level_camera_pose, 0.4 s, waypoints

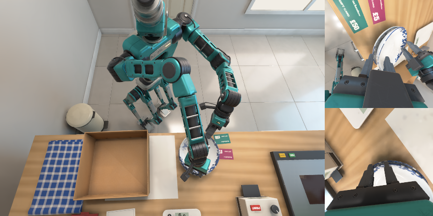R 175 740 12, 16 92 -34, -85 31 42, 32. L 240 702 184, -24 85 -47, -37 -53 -76, 33. Camera 805, 2 91 41, 100 -2 0
R544685253516592466415531542032 L560675296476585453463447424033

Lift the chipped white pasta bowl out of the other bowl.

R544685253516593466415531543032 L558682293477585453462447424033
